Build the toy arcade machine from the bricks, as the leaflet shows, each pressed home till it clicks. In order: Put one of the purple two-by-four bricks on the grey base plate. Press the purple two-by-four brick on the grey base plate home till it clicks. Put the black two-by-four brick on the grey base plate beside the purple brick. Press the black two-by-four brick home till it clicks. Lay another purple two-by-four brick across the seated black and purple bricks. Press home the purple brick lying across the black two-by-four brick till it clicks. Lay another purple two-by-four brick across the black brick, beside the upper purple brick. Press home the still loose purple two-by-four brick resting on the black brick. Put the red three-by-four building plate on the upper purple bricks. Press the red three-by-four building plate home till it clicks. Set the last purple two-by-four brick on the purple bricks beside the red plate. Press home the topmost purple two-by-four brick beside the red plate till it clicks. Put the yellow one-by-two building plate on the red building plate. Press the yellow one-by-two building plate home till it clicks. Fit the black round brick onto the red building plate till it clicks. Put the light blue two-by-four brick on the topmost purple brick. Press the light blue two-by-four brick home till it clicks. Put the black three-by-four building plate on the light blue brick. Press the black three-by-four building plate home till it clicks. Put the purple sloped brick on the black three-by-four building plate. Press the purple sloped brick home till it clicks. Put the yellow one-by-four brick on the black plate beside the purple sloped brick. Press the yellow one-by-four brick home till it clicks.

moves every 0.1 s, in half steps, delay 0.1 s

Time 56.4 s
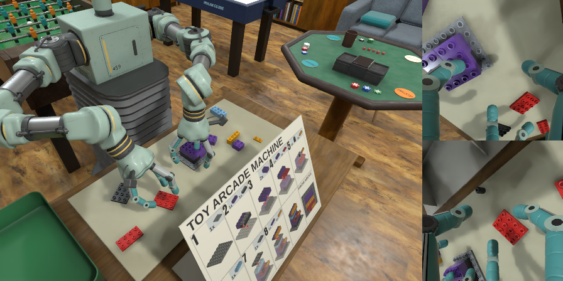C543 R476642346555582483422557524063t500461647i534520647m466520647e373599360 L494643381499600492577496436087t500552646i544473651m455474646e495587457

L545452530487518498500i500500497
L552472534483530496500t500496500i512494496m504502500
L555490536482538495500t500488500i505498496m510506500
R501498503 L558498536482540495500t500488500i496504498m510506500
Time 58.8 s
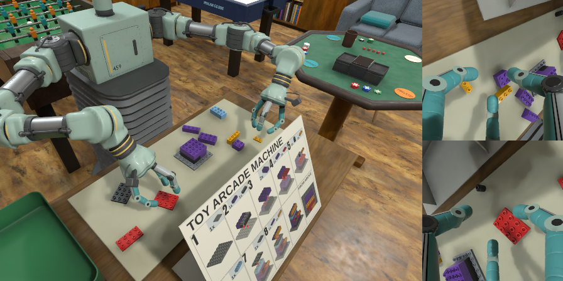C543 R476642346555582483422557525063t500461647i534520647m466520647e373599360 L552640413467580450458440432046t500531646i527484647m473485646e532598502

L516516513
L506508509
hold
hold
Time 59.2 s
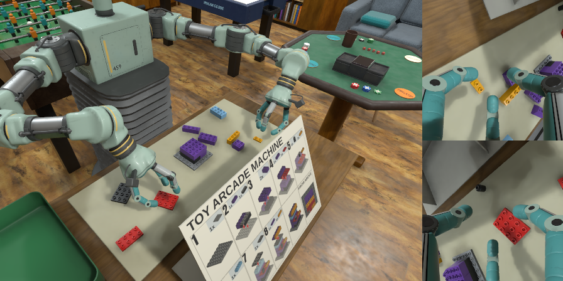C543 R476642346555582483422557524063t500461647i534520647m466520647e373599360 L555643415466580450455440434046t500531646i527484647m473485646e531599500

hold
hold
hold
L493498503
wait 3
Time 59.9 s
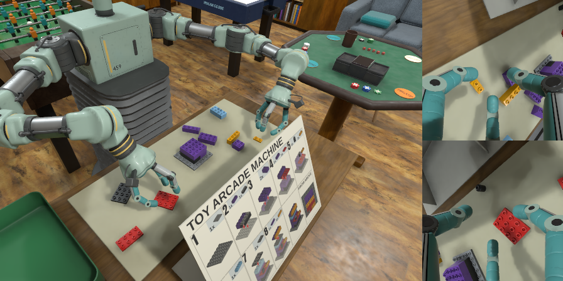C543 R476642346555582483422557525063t500461647i534520647m466520647e373599360 L555643415466580450455440434046t500531646i527484647m473485646e532600500

R503518514
R505538525e513514499
R506552528
R504550519499502502500
R502540511
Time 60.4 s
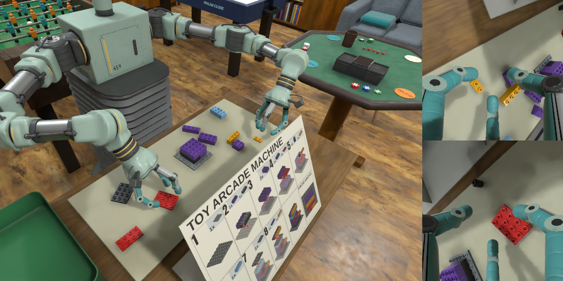C543 R477647349555582483422557525063t500461647i534520647m466520647e374601360 L555643415466580450455440434046t500531646i527484647m473485646e532599500

R499526504t500505500i496498500m504497500
R498514503t500509500i493496500m507496500
R499508502t500504499i494497499m505497499
R499504502t500503500i498499500m503498500
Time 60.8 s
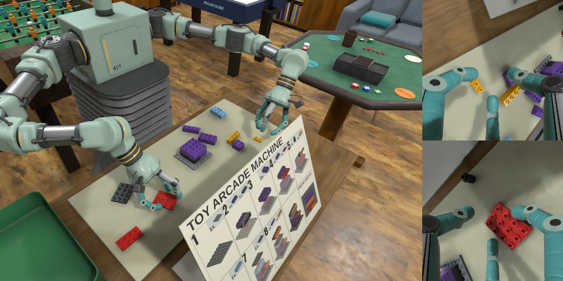C543 R477654350554582482422557525052t500467647i530517647m471517647e374603360 L555643415466580451455440434046t500531646i527484647m473485646e532599500

R499504502t500504500i496497500m504497500
Rt500504499i496498499m504498499
Rt500503500i498499500m503499500
Rt500502499i497499499m503499499
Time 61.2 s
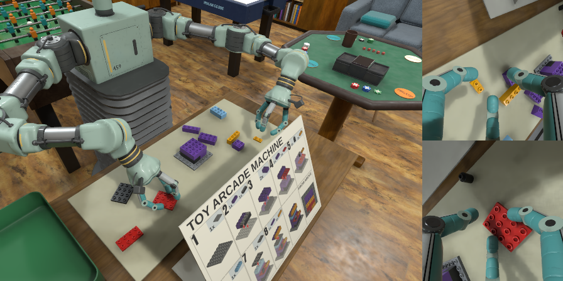C543 R477655350554582482422557525045t500470646i527515647m473515647e374604360 L555643415466580450455440434046t500531646i527484647m473485646e532599500

Rt500503499i494497498m506497498
Rt500503499
R499496502
R499492502
R499482504
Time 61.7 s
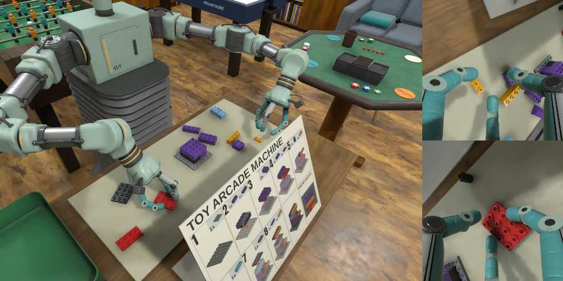C543 R477655350554582482422557525041t500474645i527514646m473513646e374604360 L555643415466580450455440434046t500531646i527484647m473485646e532599500

R505458518500504500500
R512436537500510500500
R525432571498518499500
R533444599500528500500
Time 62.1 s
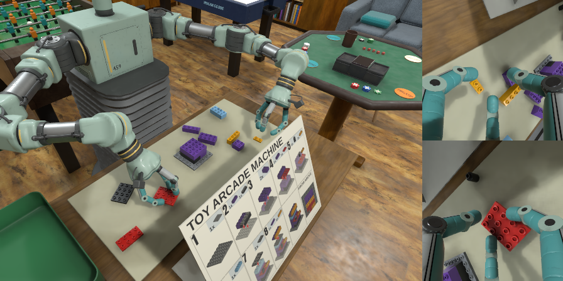C543 R478649352554582481422557527041t500474645i527513646m473513646e375601360 L555643415466580451455440434046t500531646i527484647m473485646e532599500

R541456619500532500500
R544462622500534500500
R544464622499534502500
R541468619499532502500
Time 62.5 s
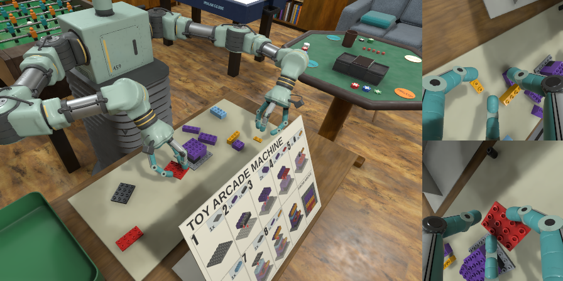C543 R484641370550582472428557540041t500474645i527513646m473513646e389595362 L555643415466580450455440434046t500531646i527484647m473485646e532599500

R535478600500526500500e608460536
R524492576500518500500
R512502544
R504506519
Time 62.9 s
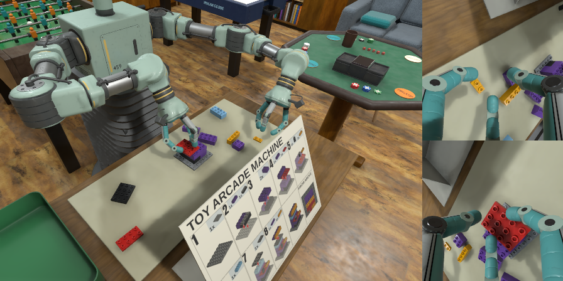C543 R490637388544582464436557551041t500474645i527513646m473513646e408587368 L555643415466580450455440434046t500531646i527484647m473485646e532599500

hold
R497502501
hold
hold
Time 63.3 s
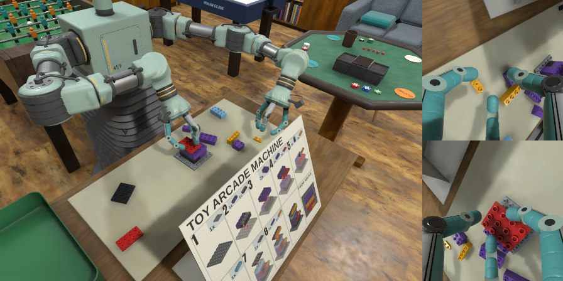C543 R491638390543582463436557552041t500474645i527513646m473513646e410587369 L555643415466580450455440434046t500531646i527484647m473485646e532599500

hold
hold
hold
R496498499
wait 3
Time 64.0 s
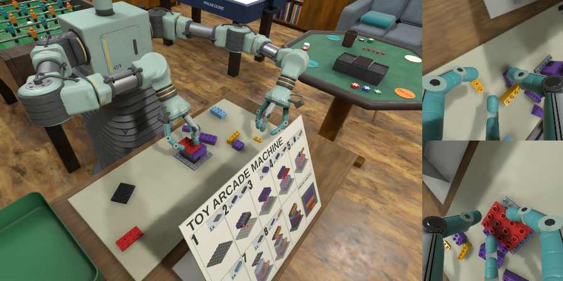C543 R491638390543582463436557552041t500474645i527513646m473513646e410588368 L555643415466580450455440434046t500531646i527484647m473485646e532599500

R500510500502500501500
R500522500504502505500
R500526500
R499518502
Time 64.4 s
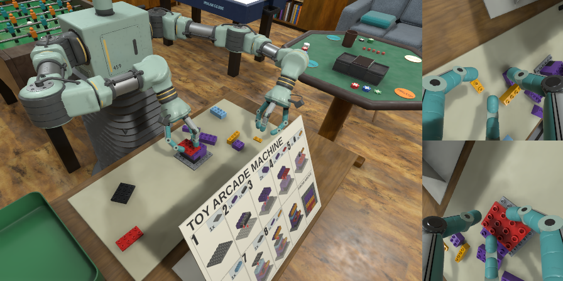C543 R491641390542584464436555553041t500474645i527513646m473513646e410589368 L555643415466580450455440434046t500531646i527484647m473485646e532599500

R497510501
R497506501
hold
hold
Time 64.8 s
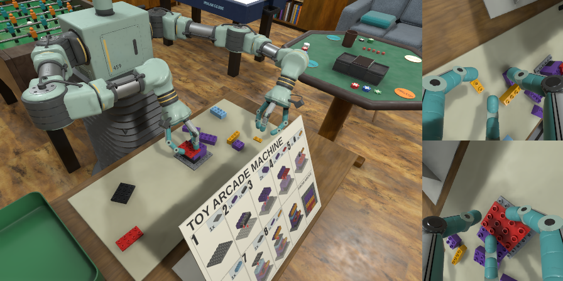C543 R491643390541584465435554554041t500474645i527513646m473512646e411591368 L555643415466580450455440434046t500531646i527484647m473485646e532599500

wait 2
R498498499t500499500i495500499m505500499
R501496498t500495501i499503500m501503500
Rt500490501i503505500m496506500
Rt500490501i505506501m495506501
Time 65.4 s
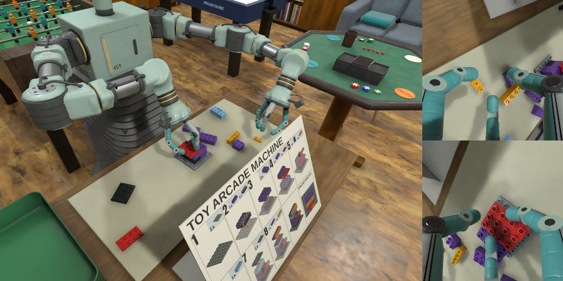C543 R491643390541584465435554554046t500469646i527515646m473514646e411590368 L555643415466580450455440434046t500531646i527484647m473485646e532599500

Ri506505501m494506501
Rm496503500
Ri501501500m499501500
hold
R497488501503500502500
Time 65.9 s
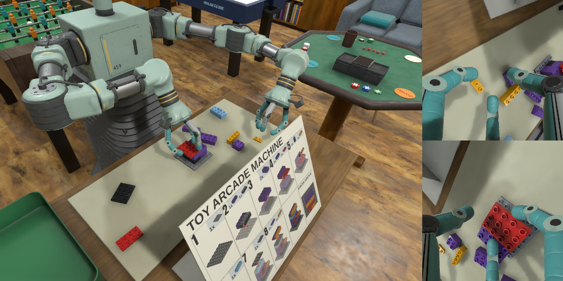C543 R491643390541584465435554554059t500463646i533519647m467519646e411590368 L555643415466580450455440434046t500531646i527484647m473485646e532599500

R498472499509498508500
R504458501517498514500
R514458507524498521500
R526468515529498524500t500492500i507503500m493504500
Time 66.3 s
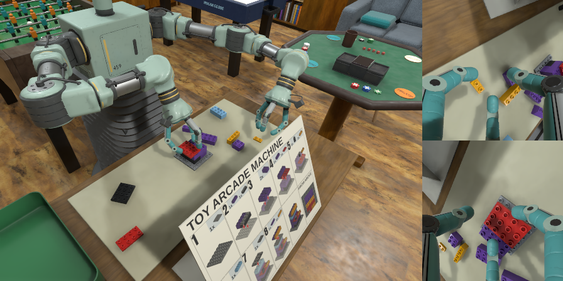C543 R491639390537588470432547556059t500463646i532519647m468519647e412587369 L555643415466580450455440434046t500531646i527484647m473485646e532599500

R536484522533498527500t500489500i509505500m491505500
R541496525533498527500
R541504525533498527500
R535512523531498523500
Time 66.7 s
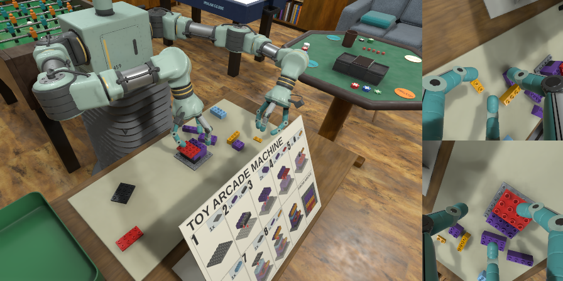C543 R497637394521597489426524563078t500453646i540523647m460523647e421586375 L555643415466580450455440434046t500531646i527484647m473485646e532599500

R523520515524498518500
R511526509517498511500
R502526504
R502526501503500502500
